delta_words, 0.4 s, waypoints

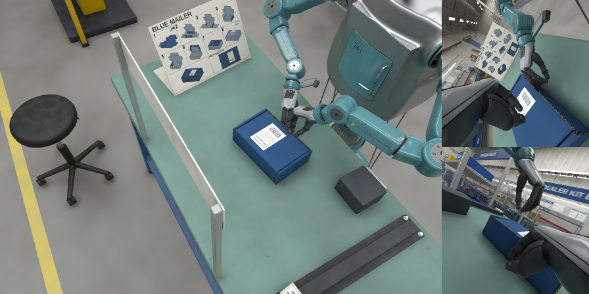R 274 1095 850, 4 88 -48, -46 -41 -79, 4, tips 15 37 125, 21 56 126, 4 56 125. L 262 984 733, -25 95 -18, 59 0 -80, 6, tips 15 -37 125, 21 -57 125, 4 -57 125. Base. Camera 1135, 0 83 56, 100 0 0

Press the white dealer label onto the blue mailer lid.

R left 21 near 16 tipaway 0 open 1t500500500i500500500m500501500 L right 24 up 18 near 59 tipaway 2 tipright 3 open 34t500518500i500483500m500483500 B500500500
